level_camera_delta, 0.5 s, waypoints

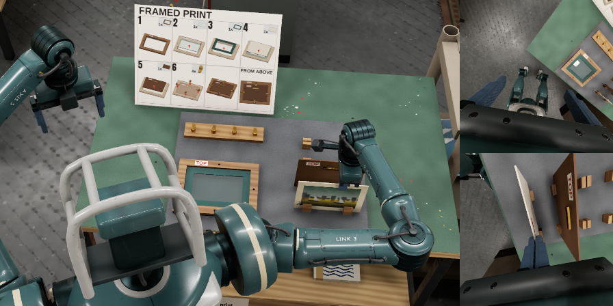R 318 1350 899, 0 100 0, 7 0 100, 1. L -306 1043 853, 0 100 0, 93 0 38, 110. Base. Camera 1484, 2 80 59, 100 -2 0

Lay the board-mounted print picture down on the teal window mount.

R490460500500500500499 L500499500 B500500500
